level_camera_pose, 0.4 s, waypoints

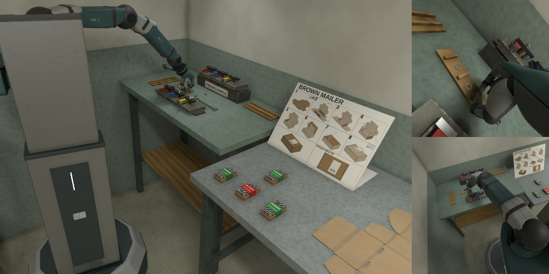R -76 674 1707, 1 100 0, 67 -1 74, 3, tips 17 33 107, 18 58 108, 7 44 67. Base. Camera 1536, 2 50 87, 100 -4 0
R481668677501600500567499574003t500500500i500500500m500500500 B500500500

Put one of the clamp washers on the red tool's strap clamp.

R481663677501600500567500574000t500503498i501497499m500501498
